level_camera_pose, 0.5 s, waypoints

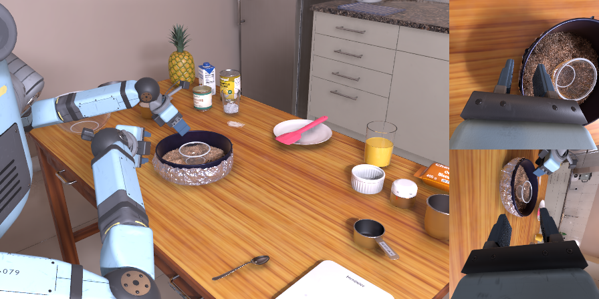R -220 517 1015, 19 47 86, 12 -88 45, 52. L -154 615 1343, 52 82 24, 42 0 -91, 36. Camera 1461, -1 46 89, 100 2 0
R445629504519547586512412545052 L461654586552582524542500409036

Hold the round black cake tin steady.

L455631578552582524542500409036
